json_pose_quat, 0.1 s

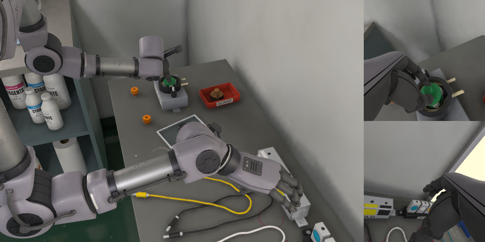R 495 -219 184, 30 -2 -95, 84 -47 27, 96, tips 15 -12 123, 26 105 124, 5 106 125, -16 106 122, -40 102 103. L 406 422 92, 27 0 -96, 5 -100 2, 4, tips 15 -32 124, 21 -58 125, 5 -45 62, -12 -43 55, -28 -40 51. Base. Camera 207 -662 838, 16 73 -66, 97 -26 -5
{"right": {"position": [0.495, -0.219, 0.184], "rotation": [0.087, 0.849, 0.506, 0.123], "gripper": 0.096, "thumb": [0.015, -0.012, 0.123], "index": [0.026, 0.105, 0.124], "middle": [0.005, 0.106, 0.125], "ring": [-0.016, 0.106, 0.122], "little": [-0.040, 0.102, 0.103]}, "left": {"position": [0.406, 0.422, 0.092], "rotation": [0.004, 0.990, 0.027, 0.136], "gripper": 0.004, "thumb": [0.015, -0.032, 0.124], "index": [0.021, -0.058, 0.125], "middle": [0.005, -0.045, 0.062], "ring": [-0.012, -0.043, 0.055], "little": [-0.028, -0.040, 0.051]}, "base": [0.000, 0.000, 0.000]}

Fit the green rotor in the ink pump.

{"right": {"position": [0.494, -0.219, 0.184]}, "left": {"position": [0.404, 0.421, 0.086], "rotation": [0.007, 0.991, 0.014, 0.131], "gripper": 0.000, "thumb": [0.020, -0.052, 0.117], "index": [0.019, -0.038, 0.116], "ring": [-0.012, -0.043, 0.056], "little": [-0.027, -0.040, 0.051]}}
